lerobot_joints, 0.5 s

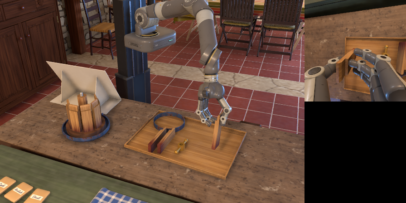R joints -2 67 -47 67 37 55 103, 773 -306 216, 25 -18 -95, -94 -28 -19, 13, tips 0 -45 176, 30 4 174, 0 -9 165, -30 4 174. Torso joints 933. Base. Camera 1410 -1295 957, -62 61 -49, 71 71 -2
{"j1.pos": -2.5, "j2.pos": 67.0, "j3.pos": -46.8, "j4.pos": 67.3, "j5.pos": 37.3, "j6.pos": 54.7, "j7.pos": 102.6, "grip.pos": 9, "thumb_x.pos": 0.0, "thumb_y.pos": -45.3, "thumb_z.pos": 175.5, "index_x.pos": 30.3, "index_y.pos": 4.3, "index_z.pos": 174.1, "middle_x.pos": 0.0, "middle_y.pos": -8.7, "middle_z.pos": 165.5, "ring_x.pos": -30.3, "ring_y.pos": 3.7, "ring_z.pos": 173.9, "t1.pos": 933.1, "forward.pos": 0.0, "left.pos": 0.0, "turn_left.pos": 0.0}

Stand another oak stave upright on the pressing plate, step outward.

{"j1.pos": -7.8, "j2.pos": 53.9, "j3.pos": -49.7, "j4.pos": 95.4, "j5.pos": 45.6, "j6.pos": 44.2, "j7.pos": 100.9, "grip.pos": 0, "thumb_x.pos": 0.0, "thumb_y.pos": -43.5, "thumb_z.pos": 174.7, "index_x.pos": 30.3, "index_y.pos": 4.9, "index_z.pos": 174.8, "middle_x.pos": 0.0, "middle_y.pos": -12.6, "middle_z.pos": 162.9, "ring_x.pos": -30.3, "ring_y.pos": 3.4, "ring_z.pos": 173.7, "t1.pos": 932.3, "forward.pos": 0.0, "left.pos": 0.0, "turn_left.pos": 0.0}
